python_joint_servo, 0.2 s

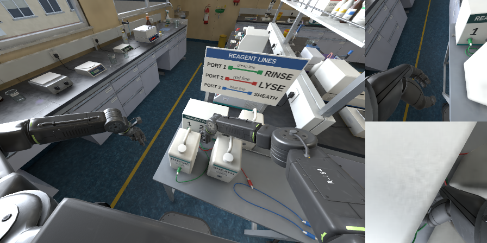R joints 72 13 -108 62 87 -51 163, 579 -4 53, 28 70 -66, -22 -62 -75, 9, tips 13 28 104, 21 50 105, 6 49 104, -9 36 47, -18 35 43. L joints 76 78 -99 121 69 -56 85, 408 274 162, -27 -47 -84, -78 -40 48, 28, tips 13 -19 104, 20 -60 105, 5 -60 105, -9 -34 55, -18 -34 49. Torso joints 869. Base. Camera 130 18 687, 65 13 -75, 20 -98 0
right.servo_j([1.265, 0.225, -1.887, 1.078, 1.517, -0.889, 2.838])
right.gripper.move(0.009)
right.move_thumb(0.013, 0.028, 0.104)
right.move_index(0.021, 0.050, 0.105)
right.move_middle(0.006, 0.049, 0.104)
right.move_ring(-0.009, 0.036, 0.047)
right.move_little(-0.018, 0.035, 0.043)
left.servo_j([1.323, 1.356, -1.732, 2.114, 1.196, -0.982, 1.487])
left.gripper.move(0.028)
left.move_thumb(0.013, -0.019, 0.104)
left.move_index(0.020, -0.060, 0.105)
left.move_middle(0.005, -0.060, 0.105)
left.move_ring(-0.009, -0.034, 0.055)
left.move_little(-0.018, -0.034, 0.049)
torso.move(0.869)
base.move(0.000, 0.000, 0.000)

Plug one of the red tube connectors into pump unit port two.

right.servo_j([1.264, 0.221, -1.887, 1.077, 1.514, -0.890, 2.842])
right.gripper.move(0.000)
right.move_thumb(0.019, 0.050, 0.095)
right.move_index(0.018, 0.037, 0.100)
right.move_middle(0.005, 0.040, 0.100)
right.move_ring(-0.009, 0.035, 0.047)
right.move_little(-0.018, 0.035, 0.042)
left.servo_j([1.323, 1.357, -1.732, 2.116, 1.196, -0.982, 1.487])
left.gripper.move(0.029)
left.move_thumb(0.013, -0.018, 0.104)
left.move_middle(0.005, -0.061, 0.105)
